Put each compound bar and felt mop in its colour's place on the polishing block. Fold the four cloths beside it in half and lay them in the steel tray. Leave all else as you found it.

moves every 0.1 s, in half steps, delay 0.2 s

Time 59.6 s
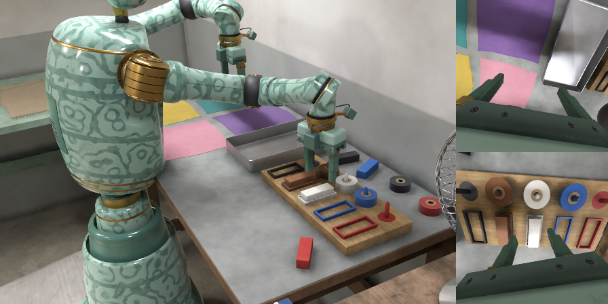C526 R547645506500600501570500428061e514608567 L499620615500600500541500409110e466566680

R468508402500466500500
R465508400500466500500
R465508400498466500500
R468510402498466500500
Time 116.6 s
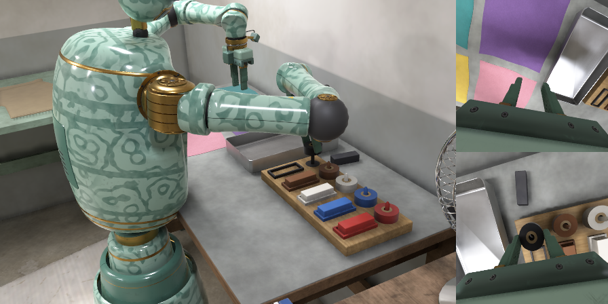C526 R549648552523597510540500408046e543592474 L504624622500600500552500415041e448569669

R498522502
R499522504
R499520504
R501518504
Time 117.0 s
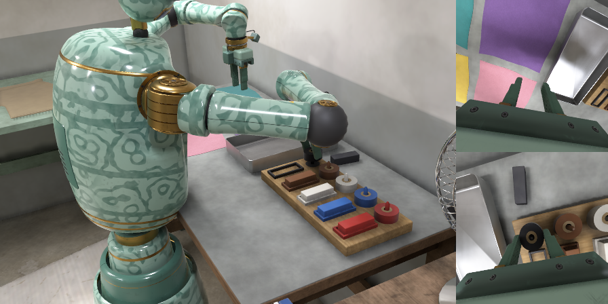C526 R549653552524597510540500408045e543595474 L504624622500600500552500415041e448569669

R501514504
R501508504
R499504504
hold
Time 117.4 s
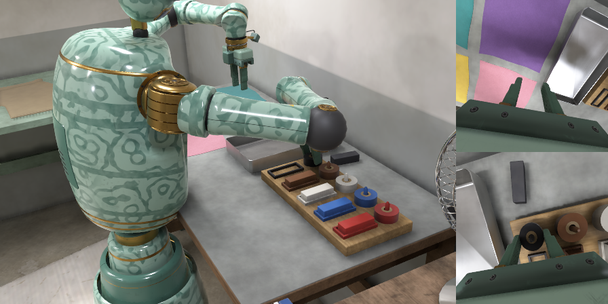C526 R549656552524597510540500408045e542597474 L504624622500600500552500415041e448569669

hold
R499502504500498502516
hold
hold
R500498500
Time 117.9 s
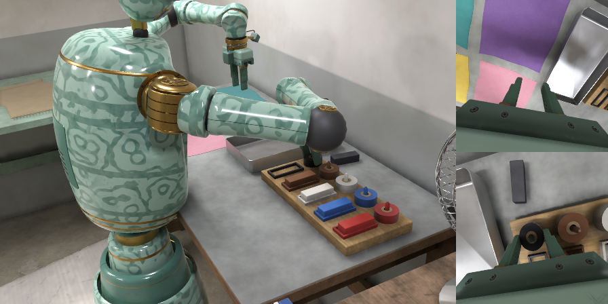C526 R549656553523597510541500409062e542597474 L504625622500600500552500415041e448569669

R500494498
R500488500
R500476500
R498464500
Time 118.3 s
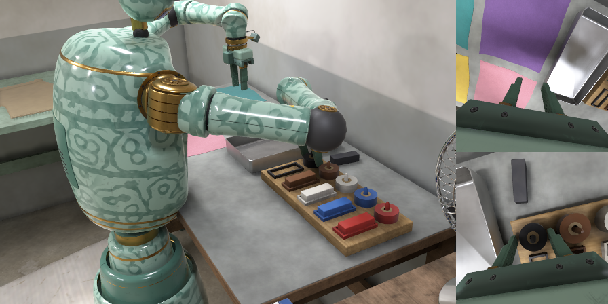C526 R549656553523597511541500409062e543597474 L504624622500600500552500415041e448569669

R498454500
R500450500
R500458500
hold
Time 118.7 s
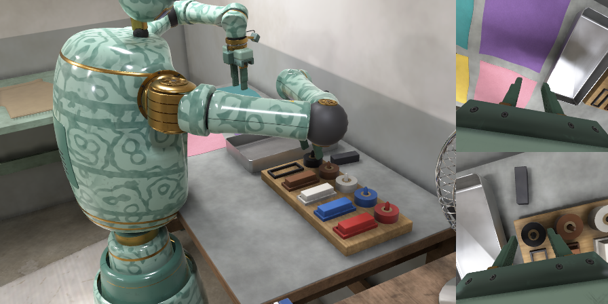C526 R549648553523597511541500409062e543591474 L504624622500600500552500415041e448569669

hold
hold
hold
R509496503500502500500
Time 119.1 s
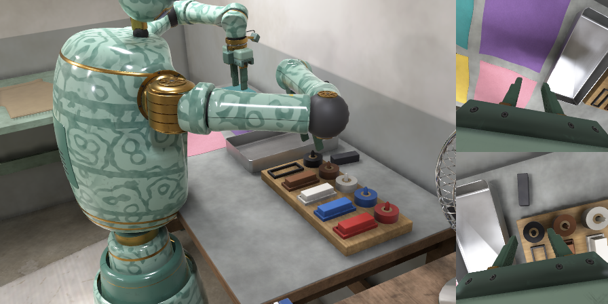C526 R550644553523597510541500409062e543590474 L504625622500600500552500415041e448569669

R522494511500504500495
R542492522500508500500
R559492530500510500497
R568498534500512500500
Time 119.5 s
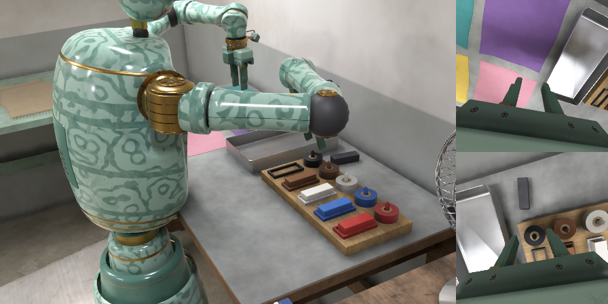C526 R556643556523597509537500407054e544589477 L504624622500600500552500415041e448569669

R568508532502512498500
R555522528502510498500
R544532522500510498497
R533536517500508500500
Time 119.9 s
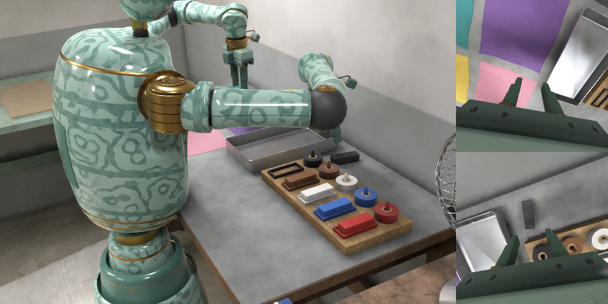C526 R567645562524597508531500405054e544591485 L504625622500600500552500415041e448569669

R528534514500508498500
R520526509
R511516504
R504508501502502500500
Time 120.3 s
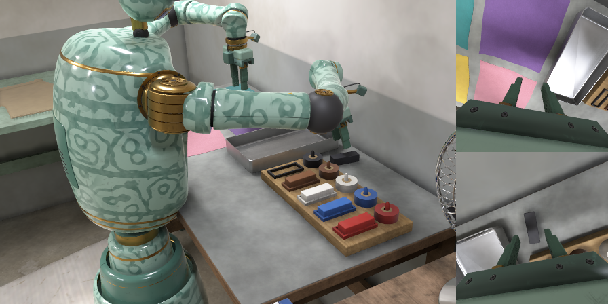C526 R574652565525597506526499403051e544595490 L504625622500600500552500415041e448569669

hold
hold
hold
R500504500
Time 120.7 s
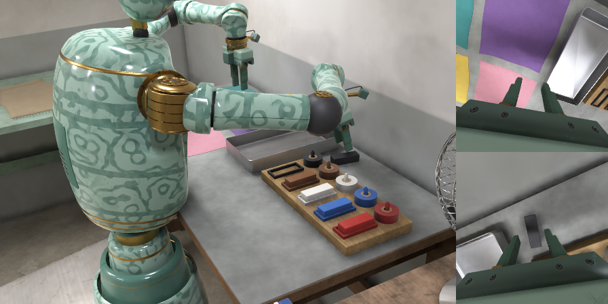C526 R574653565525597507525500403051e544596491 L504625622500600500552500415041e448569669

R502514500500502500497
R504526499
R504534499500504500500
R504536501
R504534501
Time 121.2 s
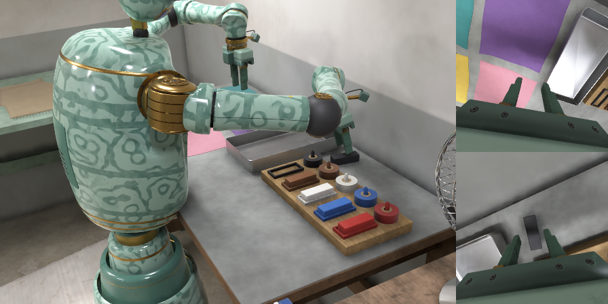C526 R575657565525597506524500403048e543598491 L504625622500600500552500415041e448569669

R502524500
R500516498
R500506500
R500502500
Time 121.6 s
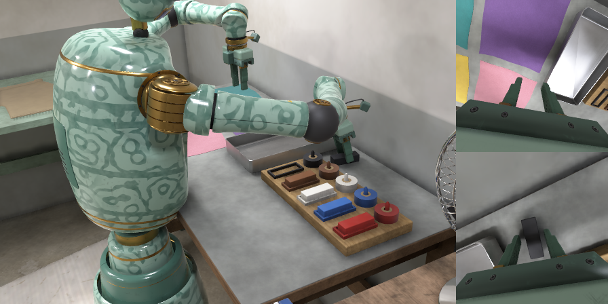C526 R576663565525597506523500403048e543601492 L504625622500600500552500415041e448569669

hold
R500498498500500500460
R498498500500500500460
R498498500500500500472
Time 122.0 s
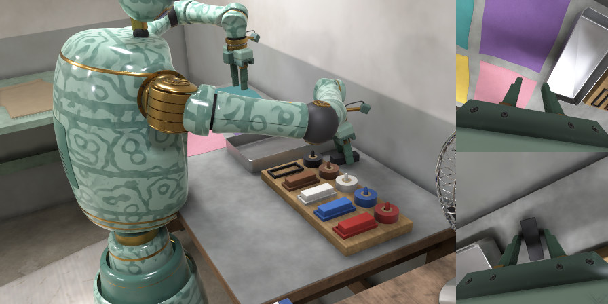C526 R576664566525597506523500403043e542602492 L504625622500600500552500415041e448569669

hold
hold
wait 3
R500492500
R500484500
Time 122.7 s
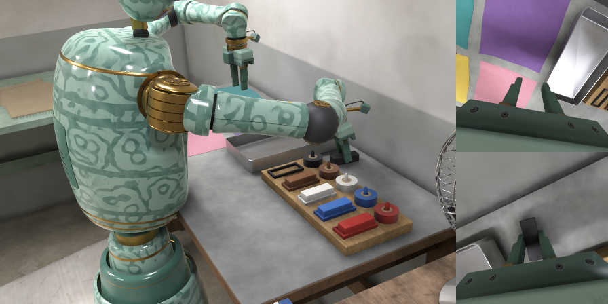C526 R576664566525597506523500403027e542602492 L504625622500600500552500415041e448569669

R498468500
R498456498
R496448499500498500500
R496446499
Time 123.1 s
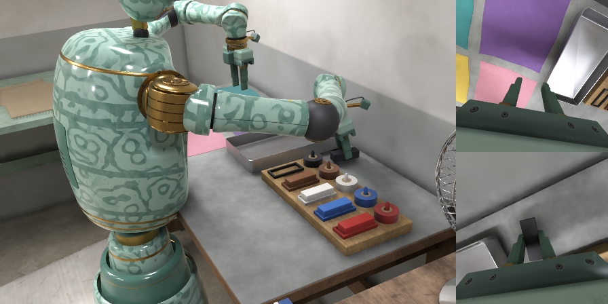C526 R576658565525597506523500403027e543599492 L504625622500600500552500415041e448569669

R498446500
R498446498
R489446496500498500500
R480448491500496500500
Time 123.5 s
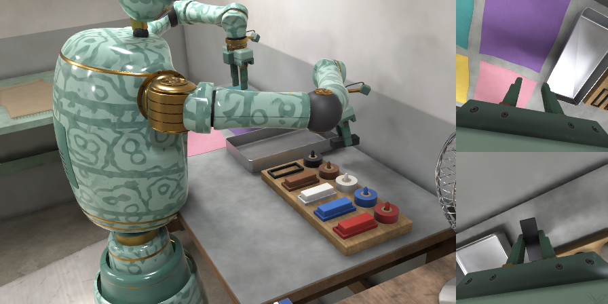C526 R575648565525597506524500403027e544593491 L504625622500600500552500415041e448569669

R459462482500494500500
R439480473500494500500
R426492465500492500500
R424496463498492502500
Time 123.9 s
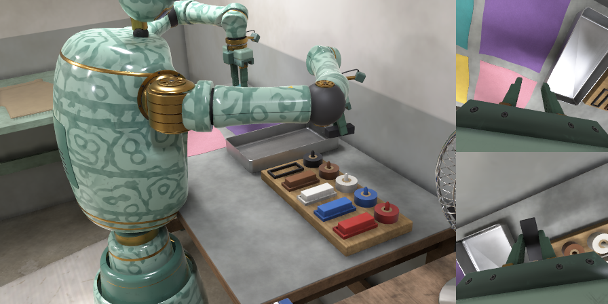C526 R568640562525596507527500404027e545588485 L504625623500600500552500415041e448569669

R422498463498490502500
R422500463498490500500
R422500463500492500500
R422500465500492502500
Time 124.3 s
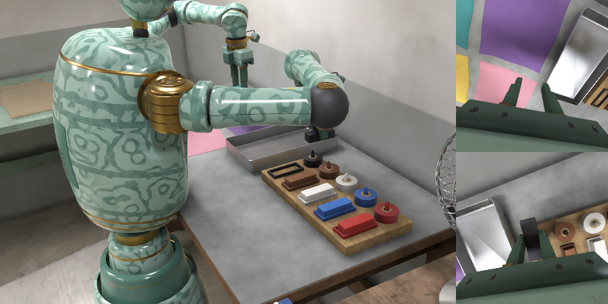C526 R550639553525596509534500406027e544586477 L504625622500600500552500415041e448569669

R422502465500492502500
R426508467500492500500
R442522474500494500500
R459536482498496502500
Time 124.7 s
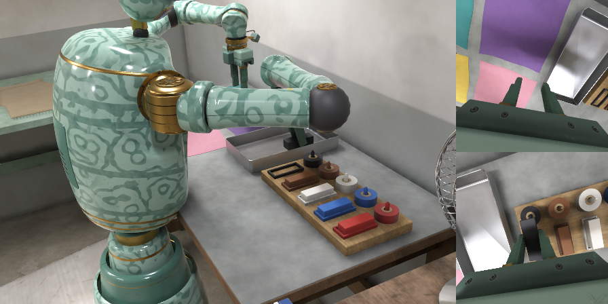C526 R536640547525596511539500408027e543585471 L504625622500600500552500415041e448569669

R476542489
R485540494500498500500
R491530495500498500500
R493518497
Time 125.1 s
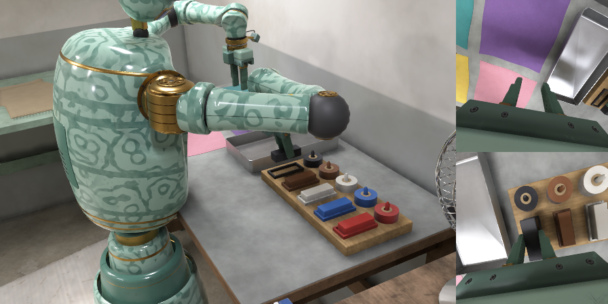C526 R530649544524597511541500409027e543590470 L504625622500600500552500415041e448569669

R498508498
hold
hold
hold
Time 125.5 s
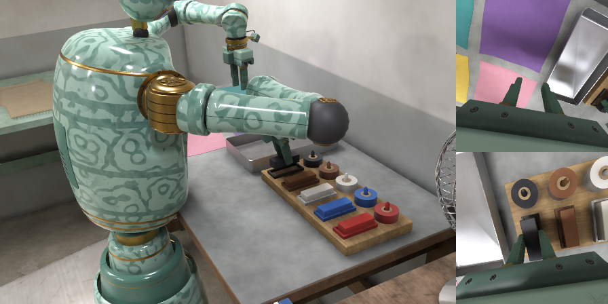C526 R530651544523597510541500409027e542591470 L504625622500600500552500415041e448569669

R500502498
R502506498e497512494
R501510496
R501514496
R501516496
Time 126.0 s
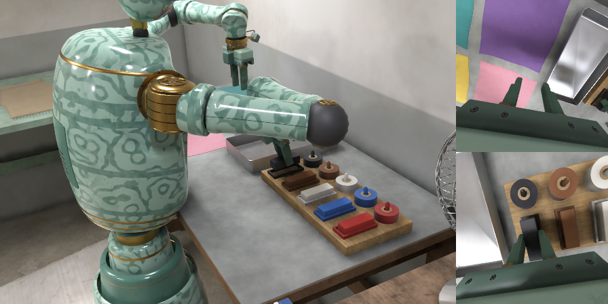C526 R530652544523597510541500409027e542593469 L504624622500600500552500415041e448569669

R500514498
R498510500
R500506500
hold
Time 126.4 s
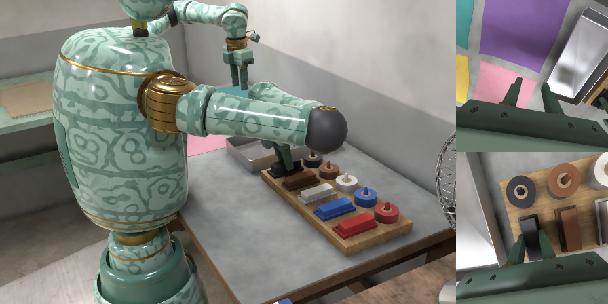C526 R530655543523597511541500409027e542595469 L504625622500600500552500415041e448569669

hold
R498500500
hold
R498500500500500500519
hold
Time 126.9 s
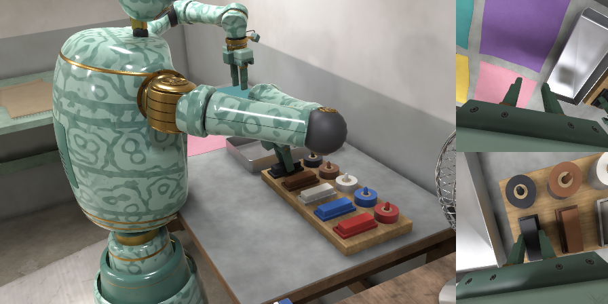C526 R531656543523597511541500409030e541596469 L504625622500600500552500415041e448569669

hold
hold
R500498498
R500492498
R500482500
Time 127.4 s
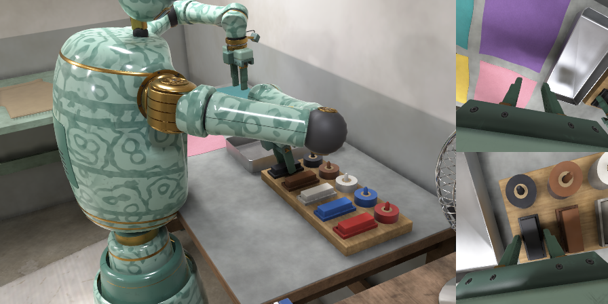C526 R531656543523597511541500409046e541596469 L504625622500600500552500415041e448569669

R498468500
R498456500
R500450500
R500450500
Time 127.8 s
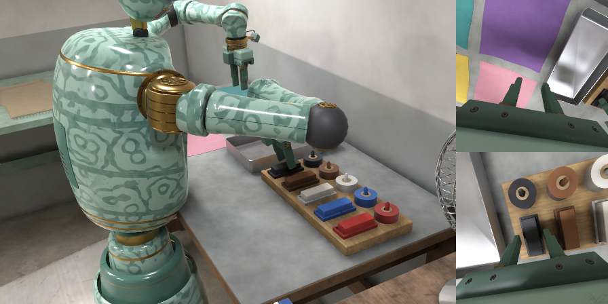C526 R530649543523597511541500409046e542592469 L504625622500600500552500415041e448569669

R500466500
hold
hold
hold
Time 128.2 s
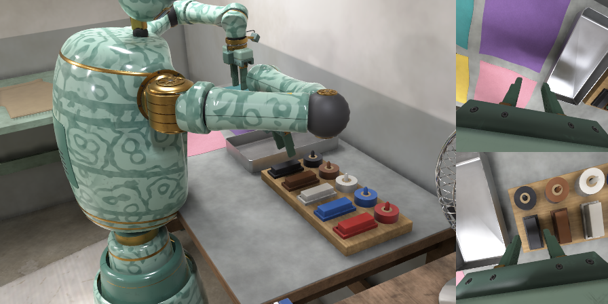C526 R531643543523597510541500409046e542587469 L504625622500600500552500415041e448569669

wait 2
B500504500
B500513501
B500527501
B500540501
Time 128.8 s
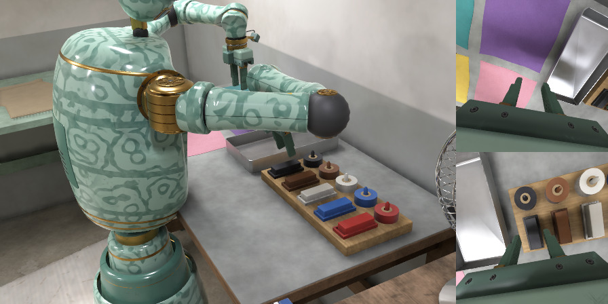C526 R530643545523597511541500409046e542587471 L503624624500600501552501415041e447569671

B500549502
B500552502
B500550502
B500544501
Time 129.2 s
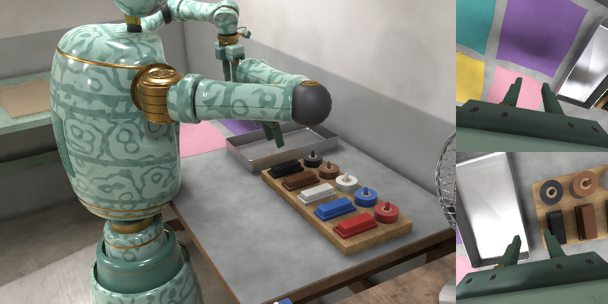C526 R521643566523597510542500409046e535587489 L494625645500600500553500415041e439569688

B500533501
B500520501
hold
hold
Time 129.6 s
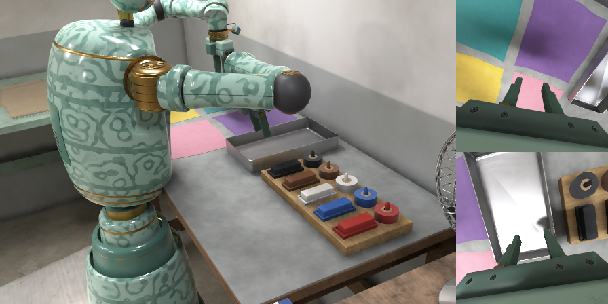C526 R516643577523597510542500409046e529587502 L489625656500600500553500415041e432569702

hold
hold
hold
R497498508 L506500501
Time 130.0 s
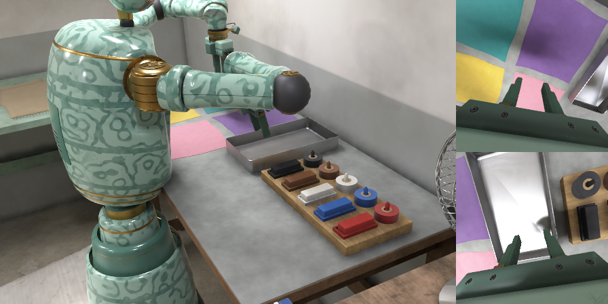C526 R516643577523597511542500409046e529587502 L489625656500600500553500415041e432569702

R493498519 L516502502502502498500
R487496540 L533508505501504496500
R483496555500502500503 L549512507503506494503
R481494565 L564514509503506494500
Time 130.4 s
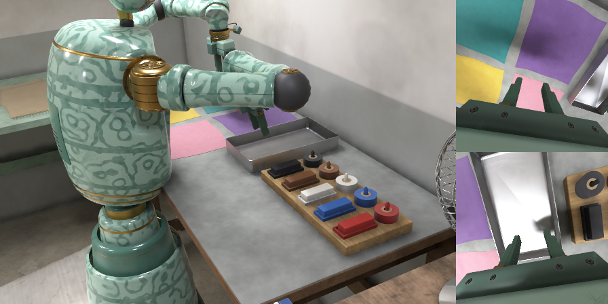C526 R515643581523597511542500409046e530586508 L492625656501600501552500414041e434569701

R479494570 L570514510503506494500
R480494572 L572514512505506491500
R480496572502502500500 L572514512505508489504
R479498570e490504574 L572516512505508489500
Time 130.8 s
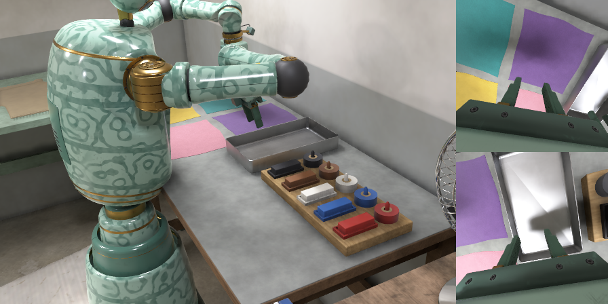C526 R511642595523597510541499409049e531584524 L506629658505600503548500412044e442570697

R477500570 L572516512505506491500
R477502570 L570518510505506491500
R477504570 L568520509503506492500
R479506570 L559526506503506492500
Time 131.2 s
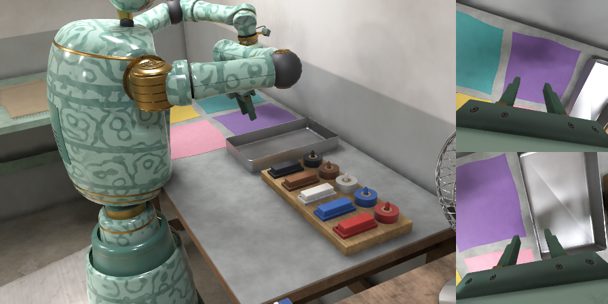C526 R507642610523597510540500408049e528584540 L521632660511599506544500410048e451572692

R479506570 L549532503503504494503
R479506570e472516562 L536538501501502496500
R477508570 L530540498
R479510568 L522540497
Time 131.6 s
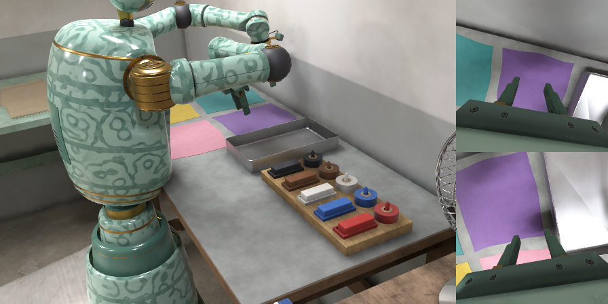C526 R503644624523597510540500408049e523585554 L532639661515599507541500409051e457577687

R481512563 L518540498
R487522550 L516540498
R493534537 L516540496
R498538527 L514536496
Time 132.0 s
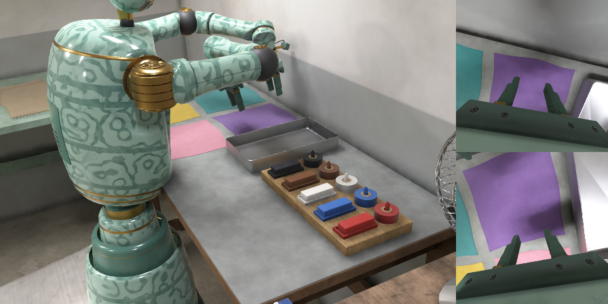C526 R499647637523597510540500408049e516588566 L536648661515599507541500409051e461582684

R499536518 L512530496
R499528510 L508520499
R499518506 L504512499
L502506498
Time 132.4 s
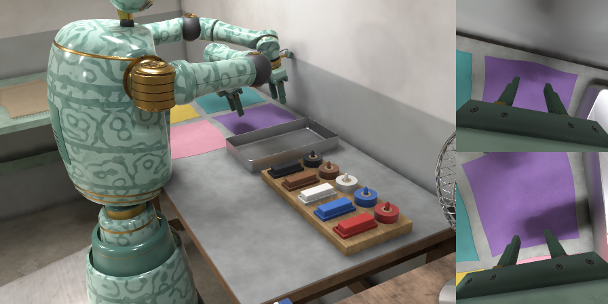C526 R499655642523597510540500408049e513594569 L539655660515599507541500409051e463586682

hold
hold
hold
R500500500
hold
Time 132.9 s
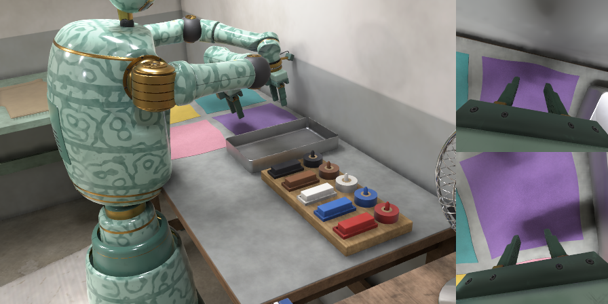C526 R499655642523597511540500408049e513595569 L539656660516599507541500409051e463587681

L498496498
hold
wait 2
R498504498 L500504498
R496510499 L500510498
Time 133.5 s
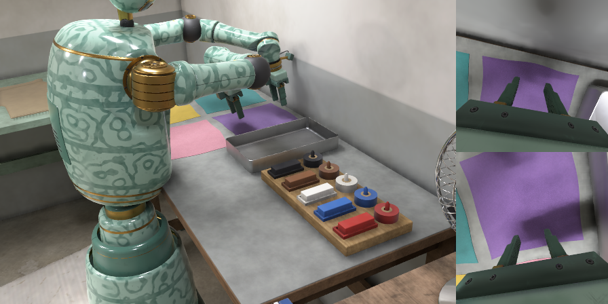C526 R499655642523597511540500408049e513595569 L539655660516599507541500409051e463586681

R492520501 L502522498
R488526502 L502530498
R488528502 L500530498
R492526501 L500524498
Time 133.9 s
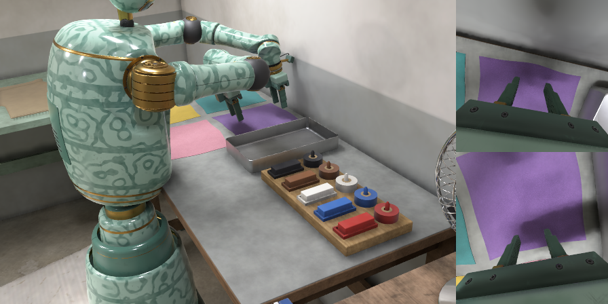C526 R497659643523597511540500408049e512597570 L539659660516599507541500409051e464589680

R496522499 L500520498
R498516498 L500516500
R500510500 L500508500
L500504500
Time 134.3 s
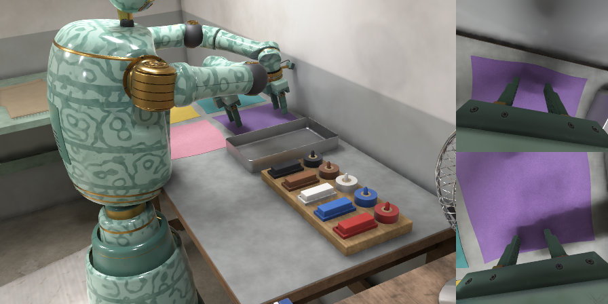C526 R496664643523597511540500408049e511600570 L539664659516599507541500409051e464592680

R498502500 L500502498
hold
hold
R500498498
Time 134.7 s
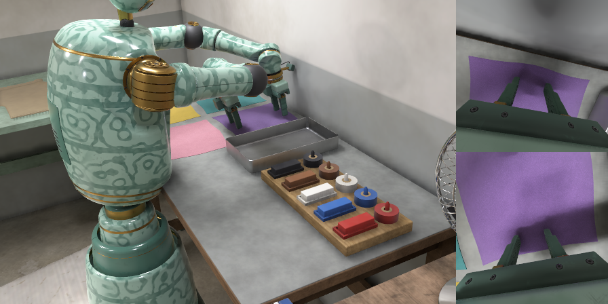C526 R496665643523597511540500408049e511601570 L540665659516599507541500409051e464592679

hold
R500500498 L498500500
R500502500 L498502500
R498504500 L498504500
R498504500 L500504500
hold
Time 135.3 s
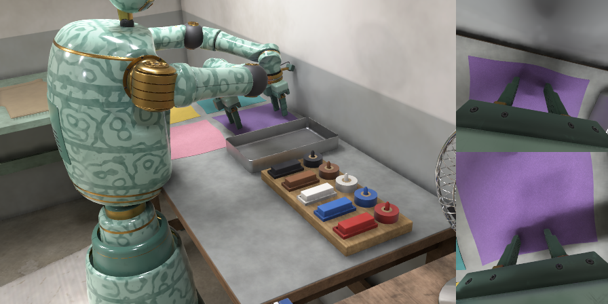C526 R496665643523597511540500408049e511601570 L539666659516599507541500409051e464592680

hold
hold
L500502500
L500504500
L498504498
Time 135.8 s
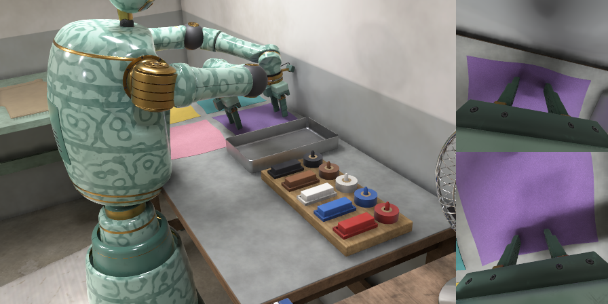C526 R496665643523597511540501408049e511601570 L540666659516599507541500409051e464593679

hold
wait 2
L500502500
R498504500500500500493 L500502500500500500493
hold
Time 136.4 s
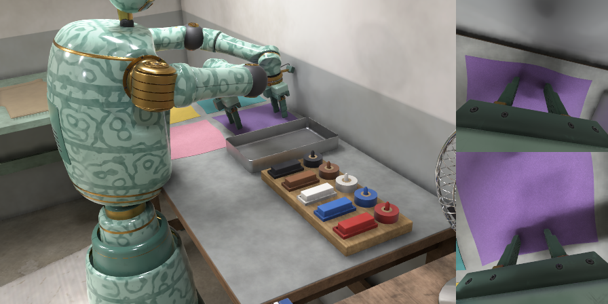C526 R496665643523597511540501408049e511601570 L539667659516599507541500409051e464593679

L500502500
R500504498
R500504498498500500494 L500502500500500500492
hold
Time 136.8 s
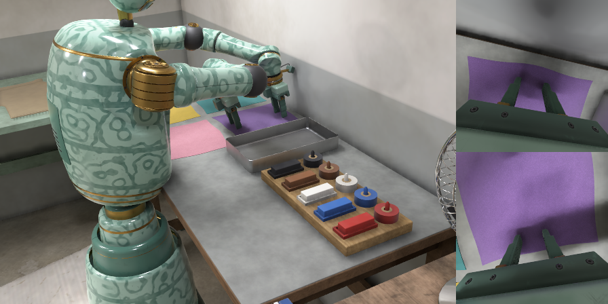C526 R496665643524597511540501408043e511601570 L539667659516599507541500409044e464593679

hold
hold
R500504498500500500494 L500502500500500498495
hold
hold
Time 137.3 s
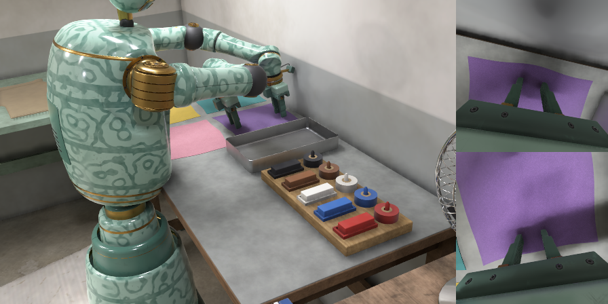C526 R496665643523597511540501408032e510601570 L539667660516598507541500409031e464593679

hold
R500504498498500498493 L500502498498500500493
hold
R500504498500500500500
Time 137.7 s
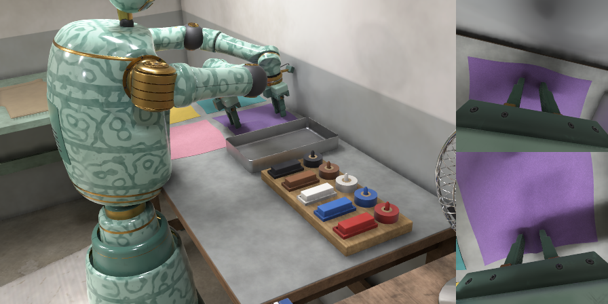C526 R496665643524597511540500408025e510601570 L539667660516598507541500409025e464593679

hold
R502504498500500500494 L500502498500500500494
hold
hold
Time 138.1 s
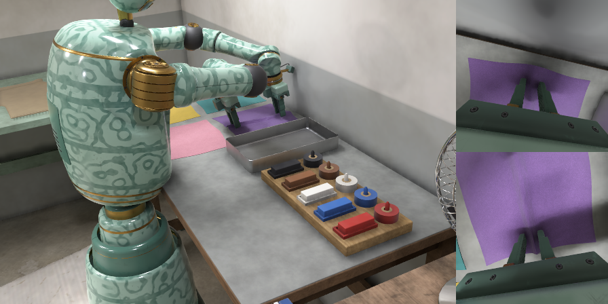C526 R496665643524596511540501408020e511601570 L539667660516598507541500409019e464593679

hold
R500504498498500500493 L500502498500500500493
hold
hold
hold
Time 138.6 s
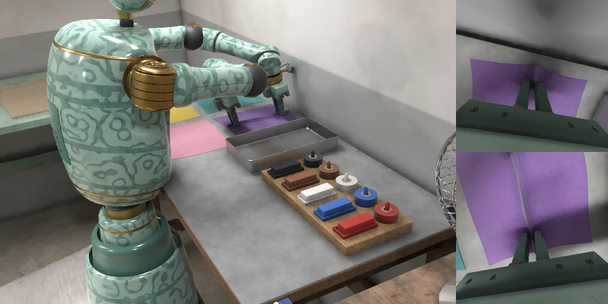C526 R496665643524597511540500408013e510601570 L539667660516598507541500409013e464593679

R500504498500500500495 L500502498500502500495
hold
L500504500500500500503
hold
R500504500500500500495 L500502500498500500495
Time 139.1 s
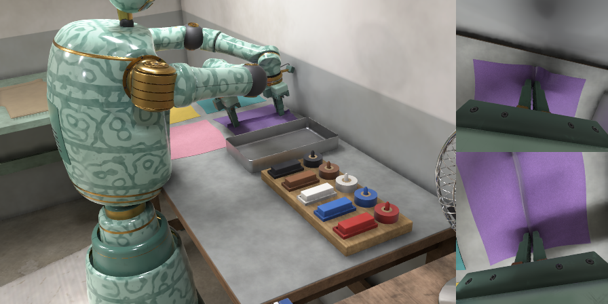C526 R496665643524597511540500408007e510601570 L539667659516598507540500408007e464593679

hold
R500504500 L500502500500500500500
hold
hold
